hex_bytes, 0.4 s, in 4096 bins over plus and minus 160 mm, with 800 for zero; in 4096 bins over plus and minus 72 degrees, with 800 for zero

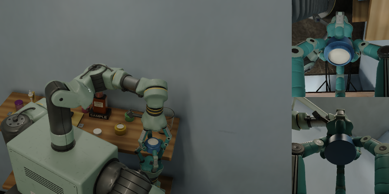R 58 1006 1035, 0 -100 0, 95 0 -30, 52, tips 0 -34 146, 29 17 146, -30 18 146. L 58 988 1038, 0 100 -1, -25 0 97, 61, tips 0 36 147, 34 -21 147, -34 -20 147. Base. Camera 1165, 2 60 80, 100 -3 0

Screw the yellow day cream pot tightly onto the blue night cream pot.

8078037F98007FD430BCC8008008008008008007F77EA7FF85997868F7FF8017C877680084780181D7F88007E97F8800800800800
